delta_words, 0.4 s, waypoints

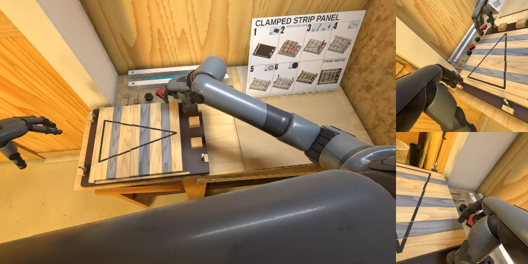R -82 579 412, -12 99 -9, -83 -5 56, 39, tips 17 7 124, 27 82 125, 6 44 75, -13 40 67. L -443 486 201, 0 100 1, -44 1 -90, 96, tips 17 13 122, 29 -106 123, 6 -107 125, -18 -107 121. Base. Head -12 63. Camera 675, 0 89 45, 100 0 0

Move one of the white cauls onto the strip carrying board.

R right 2 down 11 away 81 tipnear 4 cw 33 tipleft 4 close 17t500513500i499489500m500499500r500500501 L right 0 B500500500 E499499
